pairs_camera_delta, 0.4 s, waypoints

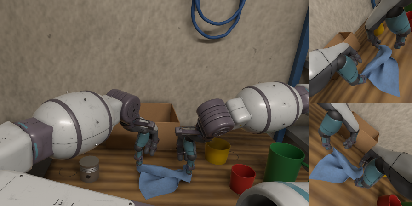R 107 204 866, -7 93 37, -18 -37 91, 54, tips 21 21 153, 29 95 155, 6 96 154. L -33 184 891, -5 93 36, -46 29 -84, 53, tips 21 -21 153, 30 -95 154, 6 -95 154. Camera 1447, 7 -93 -35

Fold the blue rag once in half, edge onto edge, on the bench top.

R: position x=-10 y=-10 z=-3 rotation rx=+1.5 ry=-22.7 rz=-8.8 grip=+1 thumb thumb_x=+0 thumb_y=+0 thumb_z=+0 index index_x=+0 index_y=+0 index_z=+0 middle middle_x=+0 middle_y=+0 middle_z=+0 | L: position x=-29 y=+11 z=-63 rotation rx=+1.2 ry=-19.6 rz=-7.1 grip=+1 thumb thumb_x=+0 thumb_y=+0 thumb_z=+0 index index_x=+0 index_y=+0 index_z=+0 middle middle_x=+0 middle_y=+0 middle_z=+0
